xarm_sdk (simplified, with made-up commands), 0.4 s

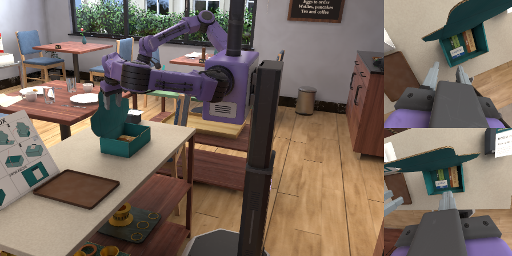R 539 -76 306, 25 16 -95, -1 -98 -17, 0. L 550 139 265, 21 -26 -94, -55 -83 11, 44. Base. Camera -204 1408 722, 27 -89 -36, -95 -30 3
right.set_servo_cartesian([538.7, -76.0, 306.0, -169.7, -14.4, -3.0])
right.set_gripper_position(0)
left.set_servo_cartesian([550.0, 139.4, 265.4, 173.6, -18.2, -31.6])
left.set_gripper_position(399)
base.move(0.0, 0.0, 0.0)

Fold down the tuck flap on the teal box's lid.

right.set_servo_cartesian([540.9, -13.3, 334.3, -165.4, -15.3, -5.6])
right.set_gripper_position(45)
left.set_servo_cartesian([606.7, 149.6, 267.0, 175.3, -24.7, -63.8])
base.move(-0.1, 0.0, 0.0)
